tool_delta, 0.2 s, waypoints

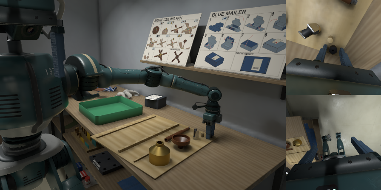R -188 54 312, 0 100 0, -69 0 -72, 110. L 335 455 921, 0 100 -1, 61 1 79, 40. Base. Camera 477, 0 26 96, 100 -1 0

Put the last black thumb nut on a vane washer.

R500500500 L500500500500500500460 B499500500
